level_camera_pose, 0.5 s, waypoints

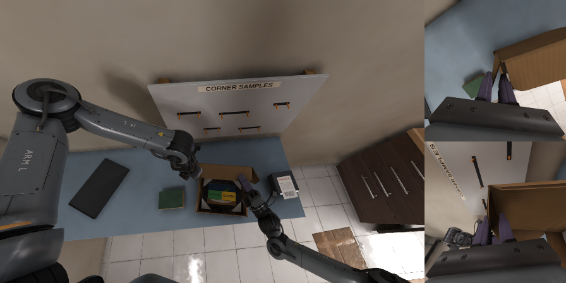R 125 662 160, -50 -17 85, 2 98 20, 20. L -83 681 184, 6 100 7, 82 -1 -57, 18. Base. Head 15 63. Camera 915, 0 89 45, 100 0 0
R531665290450483585502598520020 L479670296506600507582499443018 B500500500 E500500

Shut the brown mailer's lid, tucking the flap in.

R533656288449534579496591458030 L479670296505600507582499443024 E501500
